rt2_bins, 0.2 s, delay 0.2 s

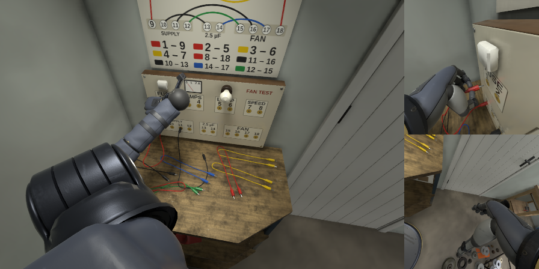R 360 -192 160, -14 -6 -99, 98 10 -14, 96, tips 15 -12 123, 21 106 124, 4 106 125, -13 107 122, -28 104 102. L 367 660 235, 26 42 -87, 63 -76 -18, 1, tips 18 -34 106, 18 -57 108, 7 -44 64, -10 -42 57, -22 -41 51. Base. Head 49 46. Camera 103 61 729, 46 53 -72, 76 -65 0

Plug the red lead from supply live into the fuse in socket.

0 128 128 128 128 128 128 0 128 128 128 128 128 128 128 128 128 128 128 128 128 128 128 130 130 128 128 128 128 255 128 127 127 128 129 128 128 127 128 128 128 128 128 128 128 128 128 128 128 128
